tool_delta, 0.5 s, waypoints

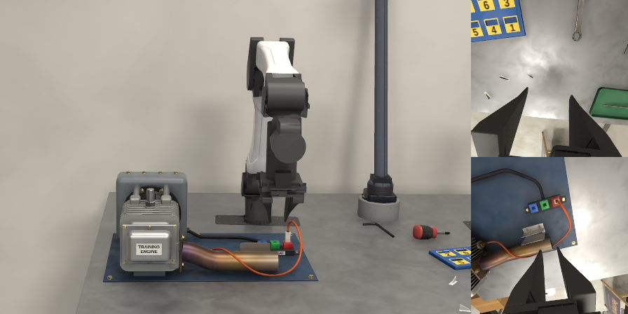R 95 437 1367, 1 100 2, 100 -1 3, 27. L 670 437 1342, 0 100 6, 100 0 2, 75. Camera 547, 1 23 97, 100 -3 0

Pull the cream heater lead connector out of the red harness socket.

R577530514502502492500
